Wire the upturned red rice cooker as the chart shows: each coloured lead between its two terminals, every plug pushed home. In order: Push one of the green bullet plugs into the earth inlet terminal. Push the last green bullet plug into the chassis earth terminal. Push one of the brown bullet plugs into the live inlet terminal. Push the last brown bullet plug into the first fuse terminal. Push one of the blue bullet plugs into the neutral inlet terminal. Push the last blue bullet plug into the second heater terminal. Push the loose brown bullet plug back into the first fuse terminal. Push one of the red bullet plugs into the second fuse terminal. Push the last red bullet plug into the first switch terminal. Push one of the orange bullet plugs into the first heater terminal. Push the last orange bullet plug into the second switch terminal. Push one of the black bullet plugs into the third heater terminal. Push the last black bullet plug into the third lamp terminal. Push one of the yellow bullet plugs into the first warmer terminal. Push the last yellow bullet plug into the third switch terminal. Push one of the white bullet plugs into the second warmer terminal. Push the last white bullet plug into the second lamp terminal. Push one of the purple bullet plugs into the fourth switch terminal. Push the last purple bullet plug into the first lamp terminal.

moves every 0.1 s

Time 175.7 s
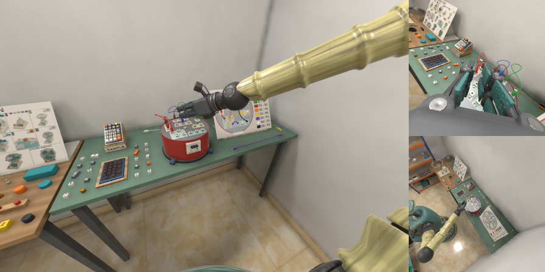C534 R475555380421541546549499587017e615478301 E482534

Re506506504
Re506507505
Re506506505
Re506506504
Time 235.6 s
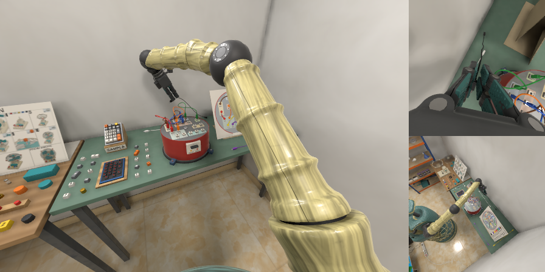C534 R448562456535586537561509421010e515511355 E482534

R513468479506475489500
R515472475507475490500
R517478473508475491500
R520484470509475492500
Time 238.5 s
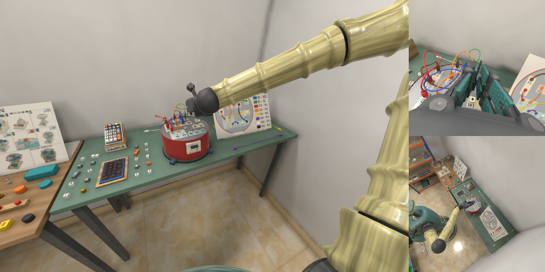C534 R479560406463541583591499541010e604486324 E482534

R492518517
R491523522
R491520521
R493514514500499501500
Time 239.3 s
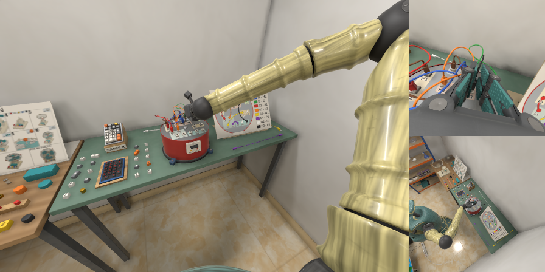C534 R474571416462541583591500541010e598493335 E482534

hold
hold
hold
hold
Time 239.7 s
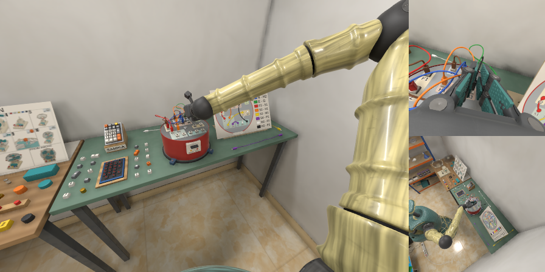C534 R474571416462541583591500541010e598493335 E482534

hold
hold
hold
hold
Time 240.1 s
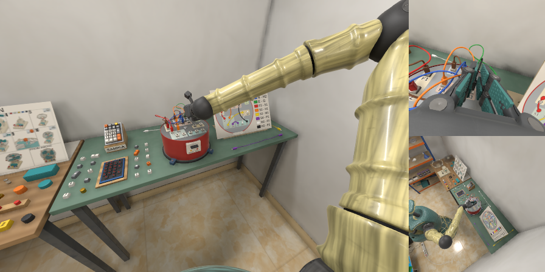C534 R474571416462541583591500541010e598493335 E482534

hold
hold
hold
hold
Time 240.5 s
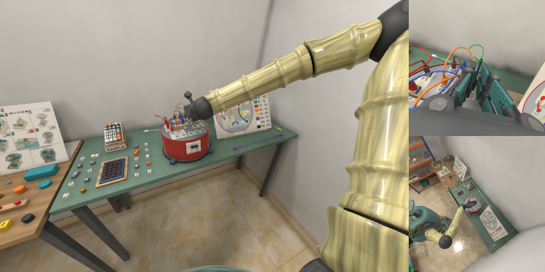C534 R474571416462541583591500541010e598493335 E482534

hold
hold
hold
hold
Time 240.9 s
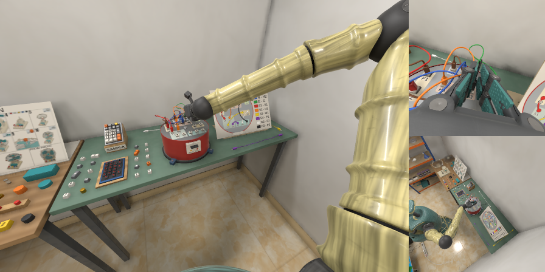C534 R474571416462541583591500541010e598493335 E482534

hold
hold
hold
hold
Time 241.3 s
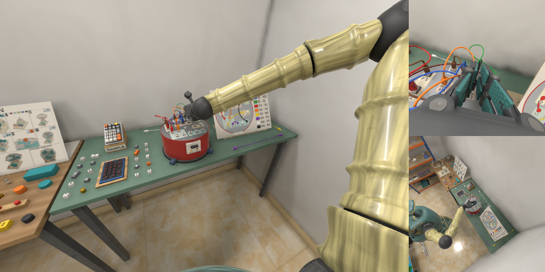C534 R474571416462541583591500541010e598493335 E482534

R498503505
R497507510
R497510508
R499509501
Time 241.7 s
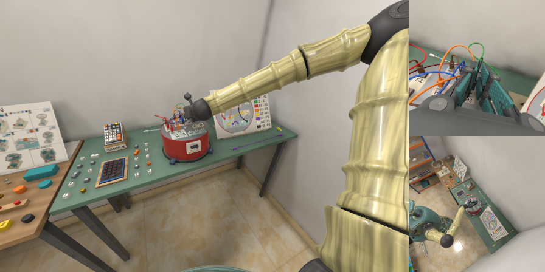C534 R473574419462541583591500541010e596494337 E482534

R501504496
R502502495
R502502494
R502503493e504501499
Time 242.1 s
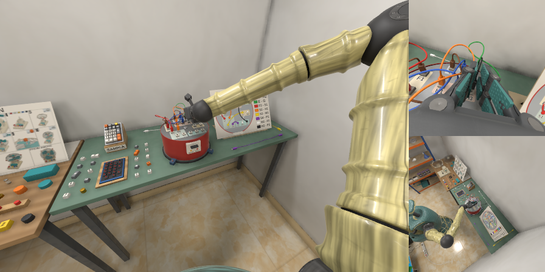C534 R474574418462540583591500541010e597495338 E482534

R503504492e504502500
R503506494499500499495e502501500
R501507496e500502501
R500508498e498502502
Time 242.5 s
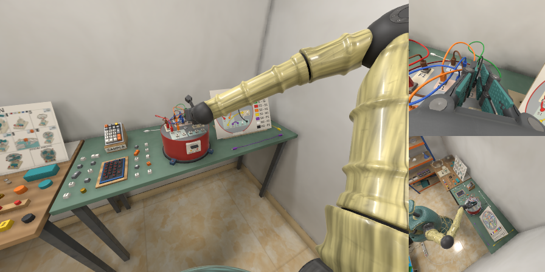C534 R474575416462539584591500541010e598496338 E482534

R500509499
R500509499
R500510500
hold
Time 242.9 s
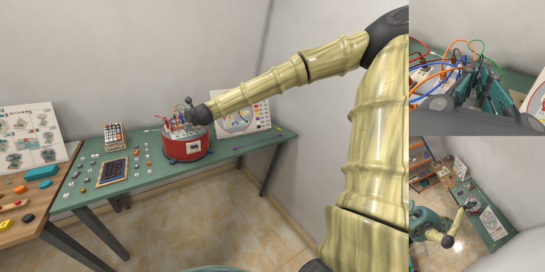C534 R474576417462539584591500541010e598497339 E482534

R500504500
R500502500
R500501500
hold
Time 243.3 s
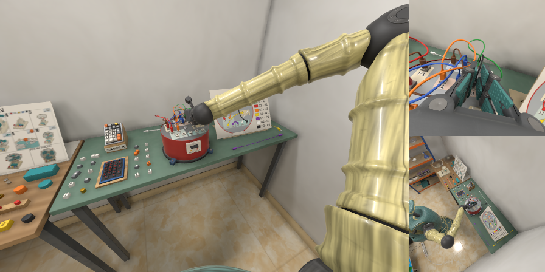C534 R474576416462540583591500541010e598496339 E482534

hold
R500501499499500500510
R500501499499500500507
hold
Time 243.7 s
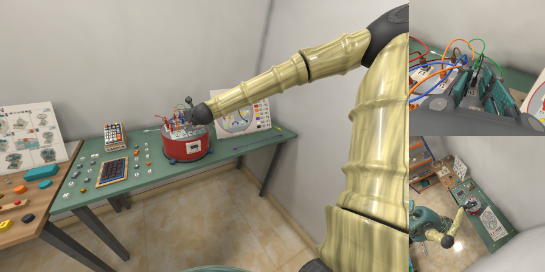C534 R474577416462541583591500541020e598496338 E482534

hold
R502495494
R506485485500499500500
R509477478500492500500
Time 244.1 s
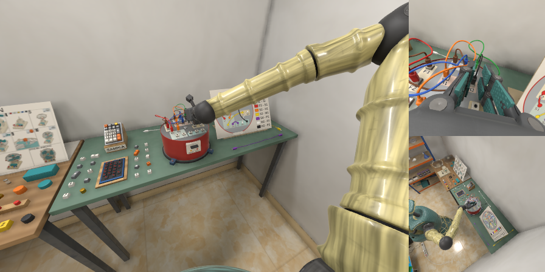C534 R476572412460541582590500543017e600494335 E482534

R509475479500481500500
R508475486500473500500
R505472495500471500500
R501471503499472500523e515489473
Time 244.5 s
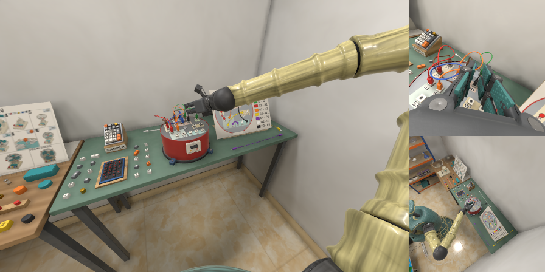C534 R479561407433541562568500573017e617494323 E482534

R499473511499473501500
R499476519500473501500e478475490
R498482525500472500500e470483506
R496488529500472500500e469497522
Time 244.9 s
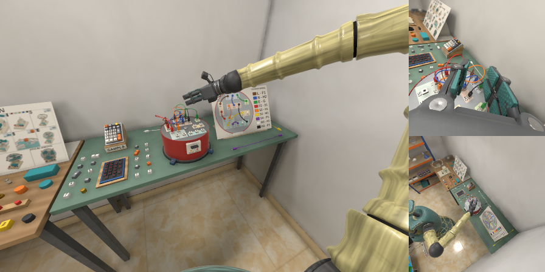C534 R478552416414541530533500594040e610486319 E482534

R496492533500471500500
R496495533500471499500
R495497532500473497500
R494498530500474493500
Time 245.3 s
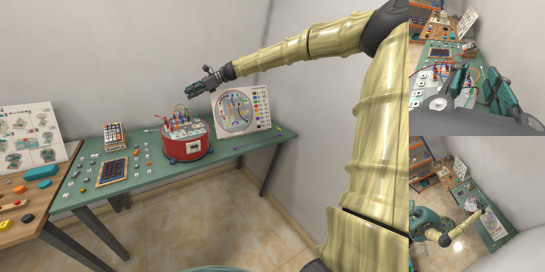C534 R476549429411544493492500600040e595491335 E482534

R493499527502476488500
R491500525504477484500
R490500524505477483500e431515531
R490500524506477484500e430521530
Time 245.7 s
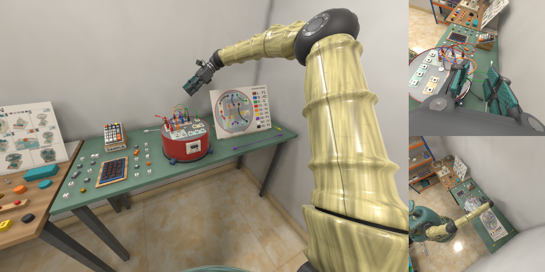C534 R473549440430564468458500591040e568497349 E482534

R491501523508478485500
R492502521511478485500
R492504520518478486500
R492507519523478488500
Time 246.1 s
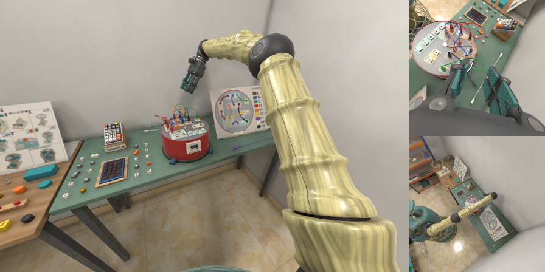C534 R470550449457583465431494572040e543507358 E482534

R495508517525479489500
R496512518525480489500
R497517517522480489500
R497521514518479488500
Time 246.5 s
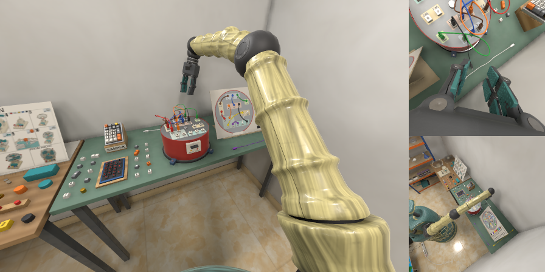C534 R469556457479597485411487544040e532506356 E482534

R499523511513479488500
R499525508509478489500
R501527505507478490500
R502531502506479492500
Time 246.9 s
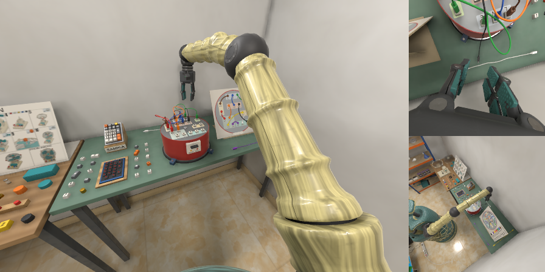C534 R469568459497600494401498512040e525507355 E482534

R502539500506485496500
R501549499506491499500
R500557499
R497557496
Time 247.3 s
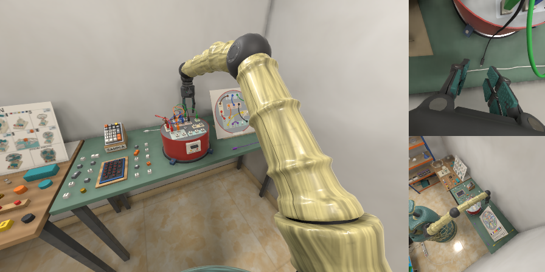C534 R469590459500600500400500500040e527507356 E482534

R492550490
R489538484
R488525483
R491515488
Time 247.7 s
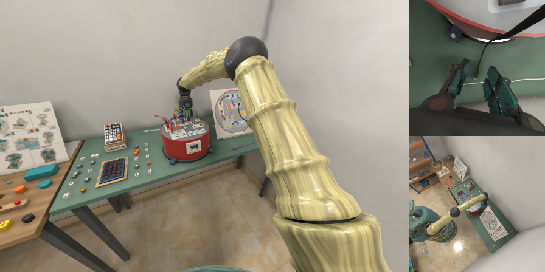C534 R465605453500600501400500500040e526509357 E482534

R496507494
R499501498
hold
hold
hold
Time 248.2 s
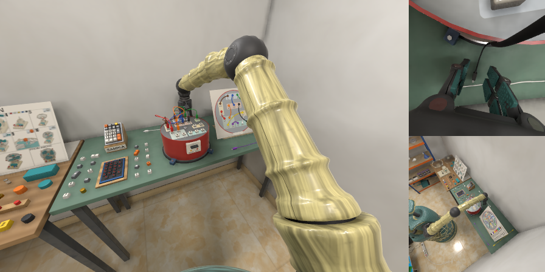C534 R464606452499600501400499500040e525508356 E482534

R500501499
R500503499e496500499
R500505500500499499500
R499505500
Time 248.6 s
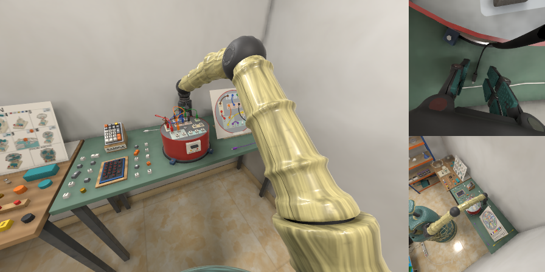C534 R464607452500600500400500500040e524508356 E482534

R499505500500499500500
R500505499
R500506499500499500500
R500506500
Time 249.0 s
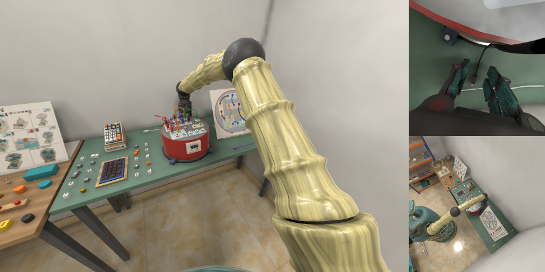C534 R464610452500600500400500498040e524509357 E482534

R500506500500499500500
R500505500500499500500
R500505500500499500500
R499505500500499500500
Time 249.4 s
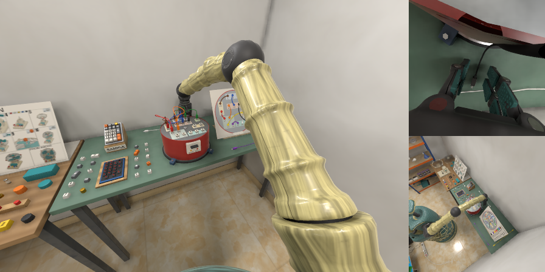C534 R464612452500600500400500497040e524511357 E482534

R500505499
R500505499500499500500
R500505500500499500481
R500506500
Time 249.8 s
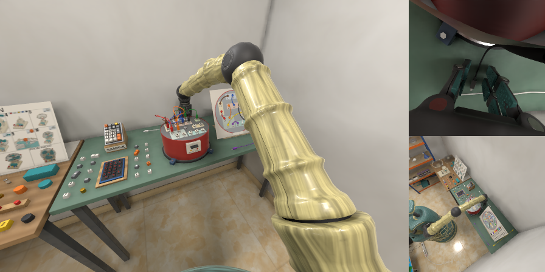C534 R464615452500600500400500496026e524512358 E482534

R500506500
R500504499
R500503500
R500503500
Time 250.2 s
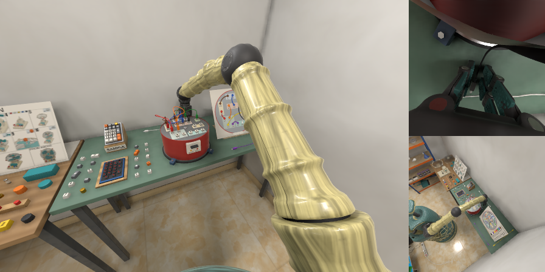C534 R464616452500600500400500496021e524512359 E482534

hold
R500502499
R500502499
R500503500
R500500500
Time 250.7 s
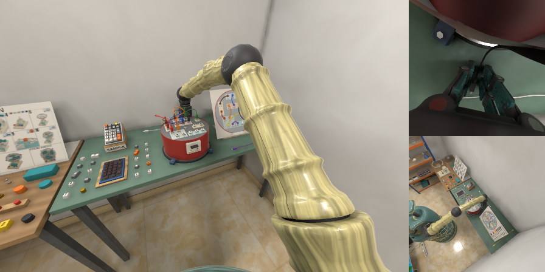C534 R464617452500600500400500496021e524513359 E482534

hold
hold
hold
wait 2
R499500500500500500488
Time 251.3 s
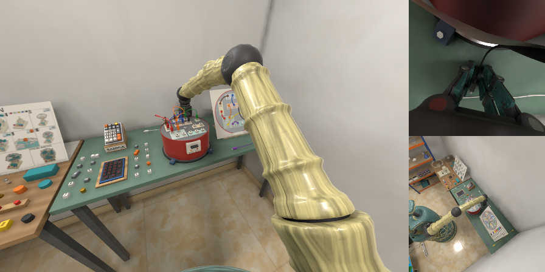C534 R464617452500600500400500496021e524513359 E482534

hold
R500499499
hold
R500499500
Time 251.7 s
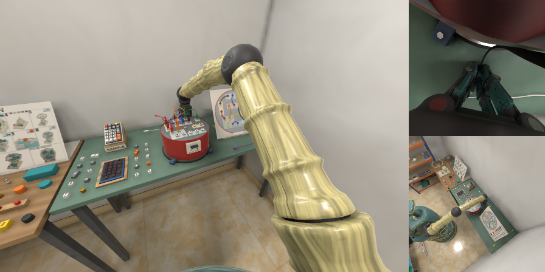C534 R464617452500600500400500496010e524513359 E482534

R500500500500500500497
R500500500500500500507
hold
hold
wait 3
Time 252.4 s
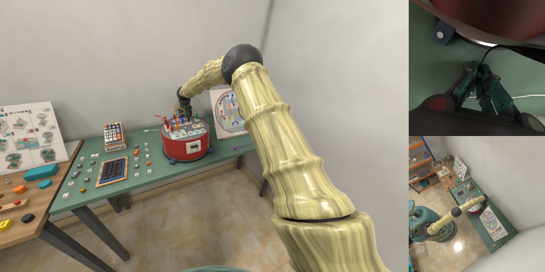C534 R464617452500600500400500496010e524513359 E482534

R500484500499502500500
R501469502498505500500
R502463504495514500500
R503467507491523500500
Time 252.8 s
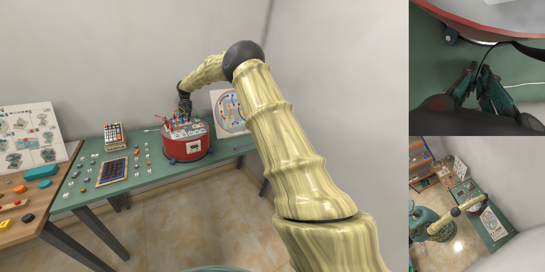C534 R465606453499600497400500506010e524511358 E482534

R504471510490527502500
R506471511490528503500
R507470511490528504500
R506470510491528505500
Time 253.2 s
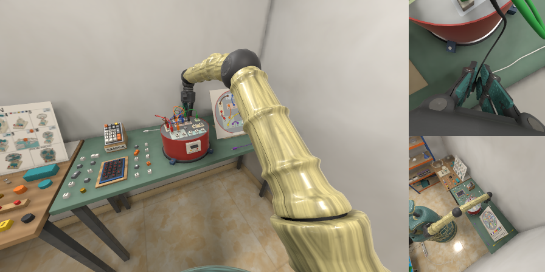C534 R467593458491598483411500545010e524516361 E482534

R506470509492528506500
R505468507492528507500
R503468505493528508500
R503468505494528508500
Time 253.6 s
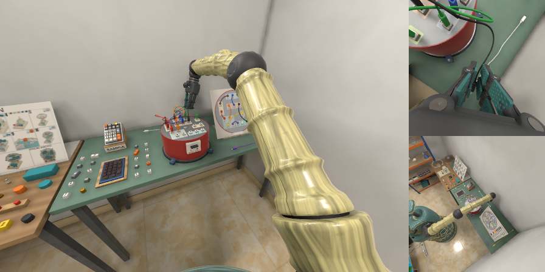C534 R469580461474594479437500578010e530516362 E482534

R503467503495527509500
R502467502495528510500
R504468500497528510500
R506468498498528510500
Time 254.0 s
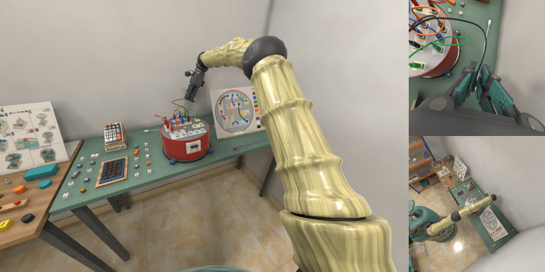C534 R470566462454588488474500597010e540506357 E482534

R510469493499528510500e530458470
R512472489500527510500e531455464
R516477485502527510500e533454458
R519482481503528510500
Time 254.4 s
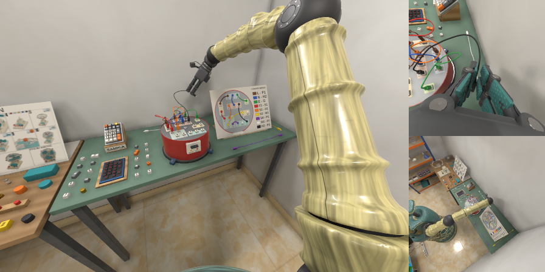C534 R475555458440580509515500599010e554488343 E482534

R521488478503528510500
R522492476504528509500
R520496476505527508500
R519497474506527507500
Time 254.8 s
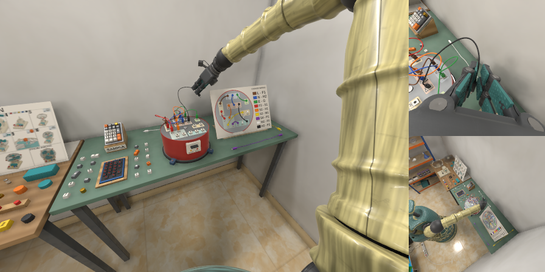C534 R485551449439569539554500584010e567472322 E482534

R518499472506528507500
R515500470507528506500
R513502469508528505500
R511504466509526505500
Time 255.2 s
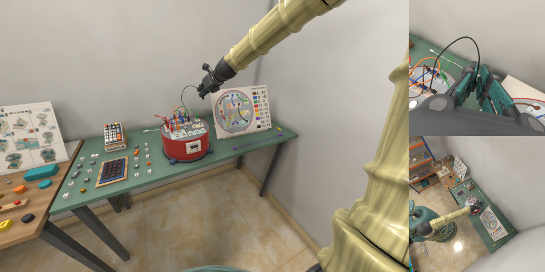C534 R492551436455557569584500555010e568461303 E482534

R507507457511517505500e520493475
R504510450513506505500e549506489
R498513445510501504500e545507491
R491515443505499502500e532506492
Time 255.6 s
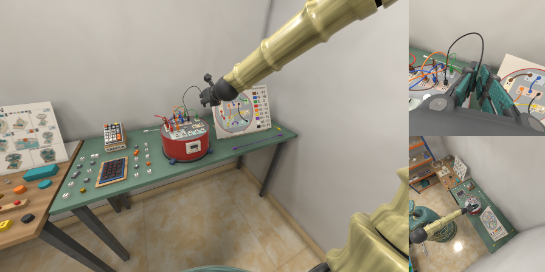C534 R495555415463541583591500541010e581461295 E482534

R488522449e525508501
R494529461e519510511
R500531476e513511516
R501525486e510510516
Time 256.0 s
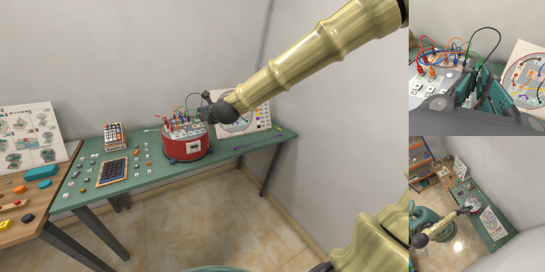C534 R493566397462540584591500541010e590465298 E482534

R500515493e505506511
Re502503505
hold
hold
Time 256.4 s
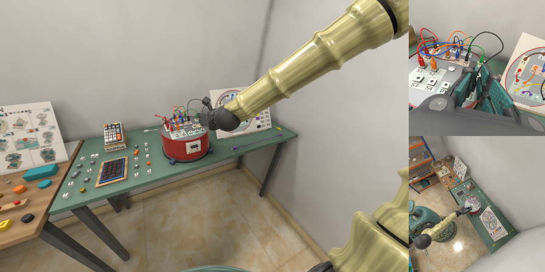C534 R494570396462540583591500542010e592467301 E482534

hold
R500500500
hold
R499501502
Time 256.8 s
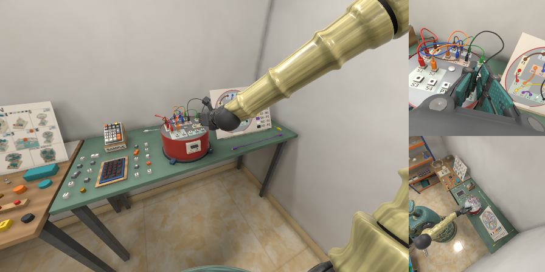C534 R494570396462540583591500542010e592467301 E482534

R497506507
R496511511
R498512507
R500508501
